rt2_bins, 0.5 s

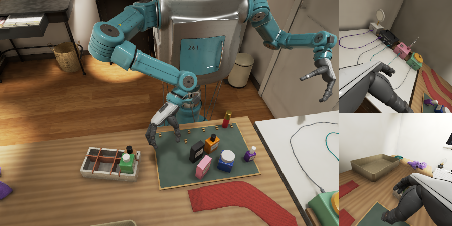R 536 -224 163, 51 8 -86, 16 -99 0, 66, tips 15 6 125, 21 87 126, 4 87 125. L 403 401 208, 43 -81 -41, -68 -59 44, 96, tips 15 12 123, 21 -106 124, 4 -106 125. Base. Camera 983 -286 802, -67 11 -74, 16 99 0

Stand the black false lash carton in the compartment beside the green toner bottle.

0 124 203 118 127 133 181 80 128 128 128 128 128 128 128 128 128 128 128 128 128 128 128 0 128 128 128 128 128 128 128 128 128 128 128 128
